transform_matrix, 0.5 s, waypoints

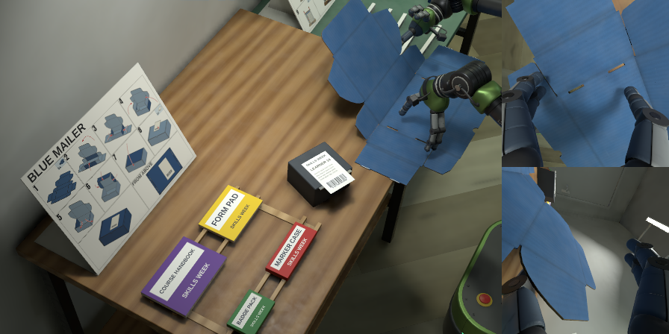R 649 -120 133, 18 94 28, -34 -21 92, 119, tips 0 -69 145, 12 67 147, -12 67 147. L 485 116 43, 16 20 -97, 83 -55 2, 119, tips 0 69 146, 12 -68 146, -12 -67 147. Base. Camera 159 1466 1444, 34 -55 -76, -85 -53 0
right matrix: -0.923 -0.339 0.183 0.649 0.262 -0.206 0.943 -0.120 -0.282 0.918 0.279 0.133; gripper: 0.119; thumb: 0.000 -0.069 0.145; index: 0.012 0.067 0.147; middle: -0.012 0.067 0.147
left matrix: 0.528 0.835 0.157 0.485 0.811 -0.550 0.198 0.116 0.252 0.023 -0.968 0.043; gripper: 0.119; thumb: 0.000 0.069 0.146; index: 0.012 -0.068 0.146; middle: -0.012 -0.067 0.147
base: 0.000 0.000 0.000

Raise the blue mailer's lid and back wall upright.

right gripper: 0.118; index: 0.012 0.068 0.146; middle: -0.012 0.068 0.146
left matrix: 0.269 0.961 -0.068 0.500 0.942 -0.277 -0.187 0.218 -0.199 -0.014 -0.980 0.032; thumb: 0.000 0.068 0.146; index: 0.012 -0.067 0.146
